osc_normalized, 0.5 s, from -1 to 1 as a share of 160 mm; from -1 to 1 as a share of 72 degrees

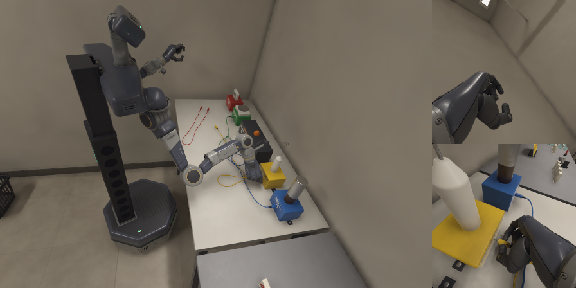R 505 -523 29, 43 0 -90, -32 -93 -16, 2, tips 18 34 106, 19 56 108, 6 45 62, -10 43 56, -22 42 51. L 475 288 384, 99 0 -17, -17 0 -99, 12, tips 17 -28 107, 17 -67 108, 6 -43 74, -10 -40 66, -22 -39 59. Base. Camera -170 -921 872, 49 57 -66, 82 -55 14

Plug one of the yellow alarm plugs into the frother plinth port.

[0.077, -0.006, 0.009, 0.000, 0.000, 0.000, 1.00, 0.012, 0.075, -0.054, 0.013, -0.068, -0.056, 0.000, 0.000, 0.000, 0.000, 0.000, 0.000, 0.000, 0.000, 0.000, 0.000, 0.000, 0.000, 0.000, 0.000, 0.000, 0.76, 0.000, 0.000, 0.000, 0.000, 0.000, 0.000, 0.000, 0.000, 0.000, 0.000, 0.000, 0.000, 0.000, 0.000, 0.000, 0.000, 0.000, 0.000]
